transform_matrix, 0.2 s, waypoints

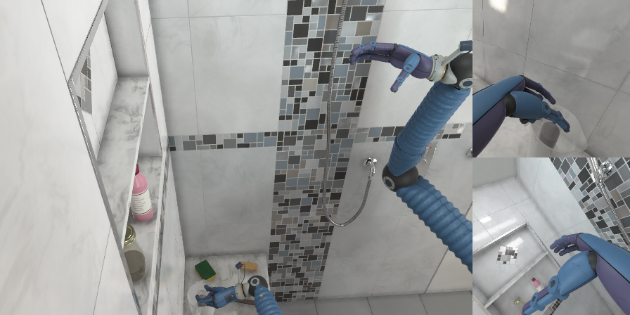R 600 -125 1723, 30 95 -6, 94 -29 18, 116, tips 15 -27 139, 23 111 142, 6 111 142, -11 112 137. L 999 139 639, 87 19 -46, 12 -98 -18, 27, tips 16 -11 144, 15 -72 142, 6 -33 75, -9 -31 69. Camera 244 771 2263, 50 -56 -67, -75 -66 -1
right matrix: -0.154 0.941 0.301 0.600 0.116 -0.286 0.951 -0.125 0.981 0.181 -0.065 1.723; gripper: 0.116; thumb: 0.015 -0.027 0.139; index: 0.023 0.111 0.142; middle: 0.006 0.111 0.142; ring: -0.011 0.112 0.137
left matrix: 0.488 0.116 0.865 0.999 -0.101 -0.977 0.188 0.139 0.867 -0.179 -0.465 0.639; gripper: 0.027; thumb: 0.016 -0.011 0.144; index: 0.015 -0.072 0.142; middle: 0.006 -0.033 0.075; ring: -0.009 -0.031 0.069

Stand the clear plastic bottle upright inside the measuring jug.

right matrix: -0.155 0.941 0.302 0.600 0.117 -0.286 0.951 -0.125 0.981 0.182 -0.066 1.723
left matrix: 0.487 0.116 0.866 0.981 -0.101 -0.977 0.188 0.140 0.868 -0.179 -0.464 0.661; gripper: 0.026; thumb: 0.015 -0.011 0.144; middle: 0.006 -0.033 0.078; ring: -0.009 -0.031 0.070
